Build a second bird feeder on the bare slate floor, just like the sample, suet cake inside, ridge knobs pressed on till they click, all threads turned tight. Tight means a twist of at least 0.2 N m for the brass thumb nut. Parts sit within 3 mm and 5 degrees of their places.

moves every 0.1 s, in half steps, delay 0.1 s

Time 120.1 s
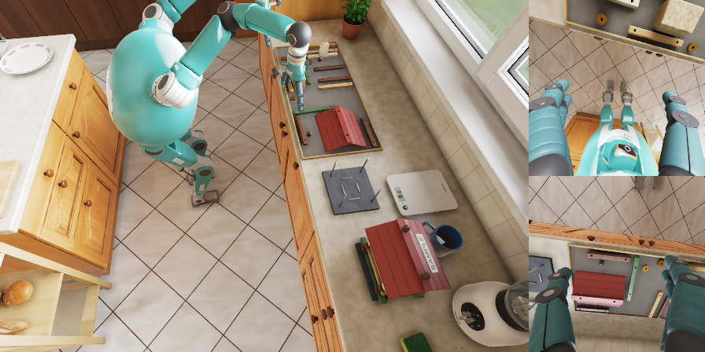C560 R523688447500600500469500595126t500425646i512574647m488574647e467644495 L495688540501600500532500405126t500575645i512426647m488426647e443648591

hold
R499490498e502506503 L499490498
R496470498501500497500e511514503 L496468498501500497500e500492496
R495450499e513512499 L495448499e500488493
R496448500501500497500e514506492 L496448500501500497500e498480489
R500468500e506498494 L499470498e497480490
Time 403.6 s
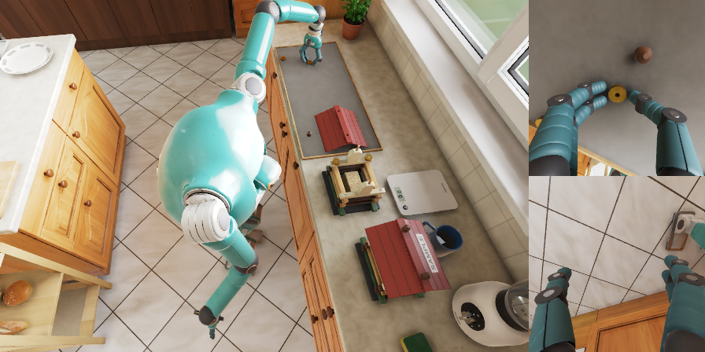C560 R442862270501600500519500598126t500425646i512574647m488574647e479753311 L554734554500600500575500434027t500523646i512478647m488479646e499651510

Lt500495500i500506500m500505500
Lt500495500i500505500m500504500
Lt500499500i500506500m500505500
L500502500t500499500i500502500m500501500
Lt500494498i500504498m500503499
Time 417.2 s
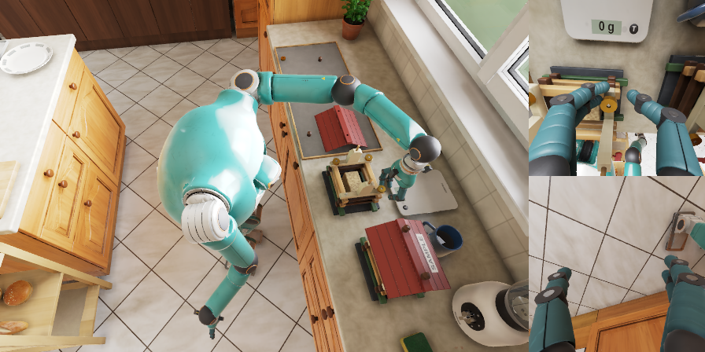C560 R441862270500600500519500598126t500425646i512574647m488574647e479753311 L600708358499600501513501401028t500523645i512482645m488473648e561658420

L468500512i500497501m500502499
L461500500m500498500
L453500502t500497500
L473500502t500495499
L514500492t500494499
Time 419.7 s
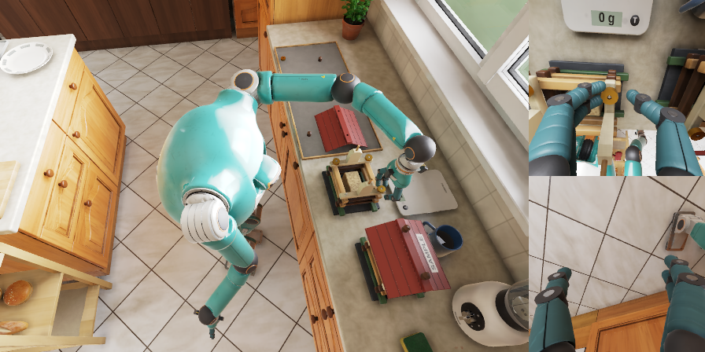C560 R441862270501600500519500598126t500425646i512574647m488574647e479753311 L597707357499600500513501401030t500522646i512479646m488471648e561658421

L499500533i500498501m500511499
L478498534m500509499
L468500512m500502499
L461500497i500499500m500498500
L450502501t500497499
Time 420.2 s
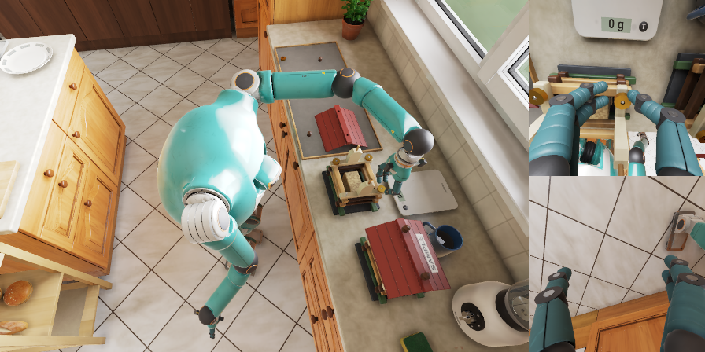C560 R442862270501600500519500598126t500425646i512574647m488574647e479753311 L597707362500600500514499401027t500525647i512479647m488481647e562658427

L463500492t500495498
L490500467t500494498
L512500458t500498499
L526502478
L533502497t500501500
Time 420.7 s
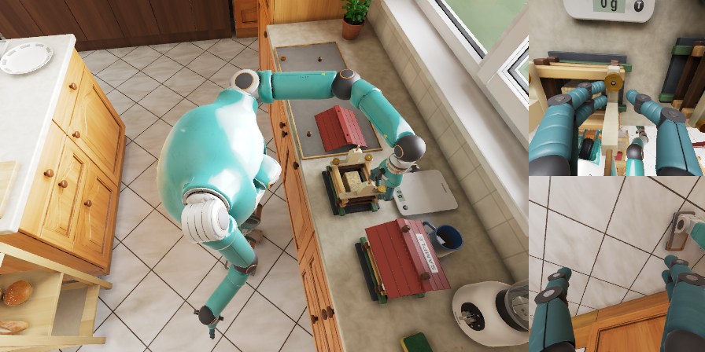C560 R441862270501600500519500598126t500425646i512574647m488574647e479753311 L591707356499600500513500401028t500522645i512474647m488479647e562658424

L534502503i500510498
L534500503i500511498
L538502501i500509498m500505499
L523502512i500502499m500509498
L499502533i500498500m500511497
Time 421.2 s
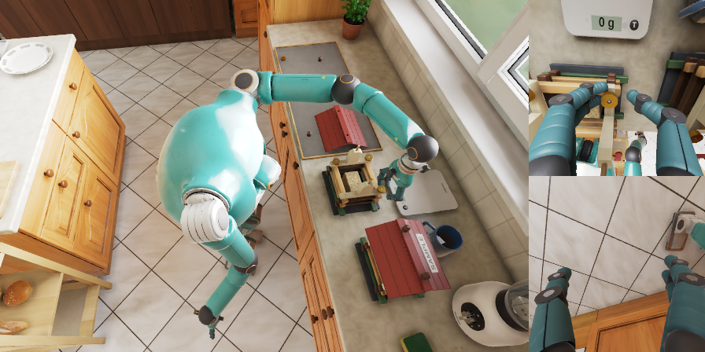C560 R441862270501600500519500598126t500425646i512574647m488574647e479753311 L599707357499600500514501401029t500523645i512481646m488471648e561658420

L481500534i500497501m500510498
L469500514m500502500
L460500498m500498501
L452500500t500497500
L464500491t500494499
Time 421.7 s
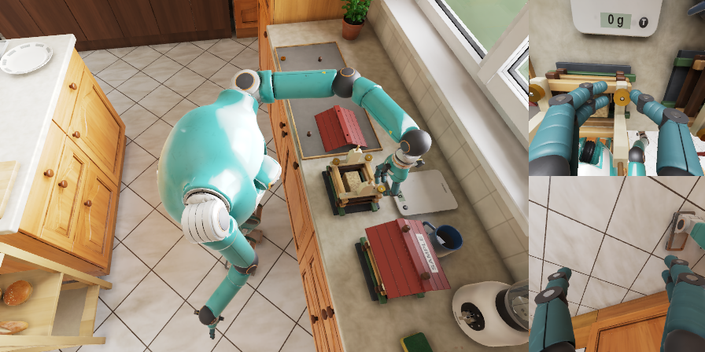C560 R442862270501600500519500598126t500425646i512574647m488574647e479753311 L595708361500600500513500401030t500527646i512479647m488481646e562658428

L489500465t500494499
L512502458
L526500478t500500501
L533500497t500501500
L535502505i500511498
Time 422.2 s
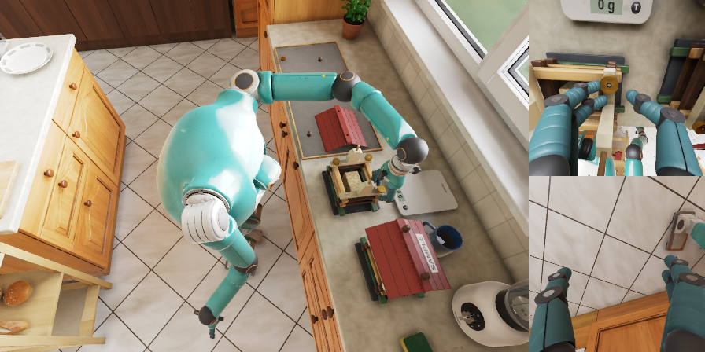C560 R441862270501600500519500598126t500425646i512574647m488574647e479753311 L592707356499600501514501401030t500522645i512470648m488479647e561658423

L535502505i500511498
L538502501i500509498m500505499
L523502512i500502499m500509498
L499502533i500498500m500510498
L480500533m500509498
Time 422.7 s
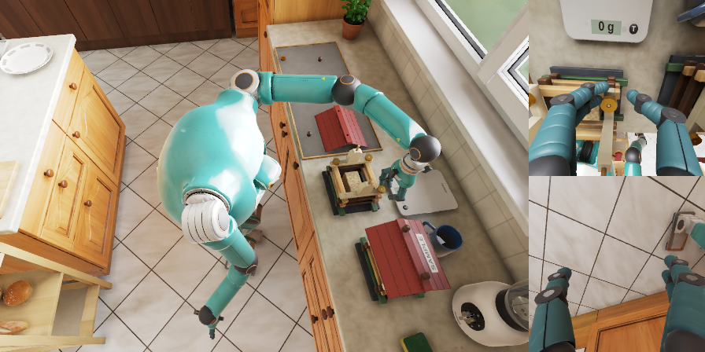C560 R441862270500600500519500598126t500425646i512574647m488574647e479753311 L600708358499600500513500401028t500523645i512482646m488473648e561658420

L469500514m500502499
L461500500m500499500
L453502502
L464500491t500494499m500498501
L489500465t500493499
